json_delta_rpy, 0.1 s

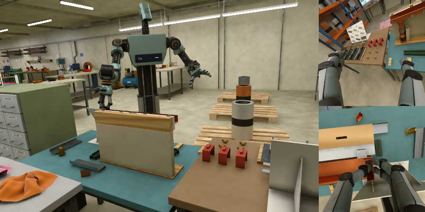R 631 -364 314, 6 -17 -98, -69 -72 8, 0, tips 0 -6 145, 12 6 146, -12 7 146. L 536 287 426, 91 -14 -39, -34 -79 -52, 126, tips 0 75 145, 12 -74 147, -12 -74 147. Base. Camera 1943 -263 614, -96 17 -23, 19 98 -6

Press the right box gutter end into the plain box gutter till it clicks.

{"right": {"position": {"x": -0.5, "y": -0.2, "z": -3.6}, "thumb": {"thumb_x": 0.0, "thumb_y": -6.3, "thumb_z": 5.1}, "index": {"index_x": 0.0, "index_y": 3.5, "index_z": 2.3}, "middle": {"middle_x": 0.0, "middle_y": 4.9, "middle_z": 2.9}}, "left": {"position": {"x": -0.5, "y": 0.1, "z": 0.2}}}
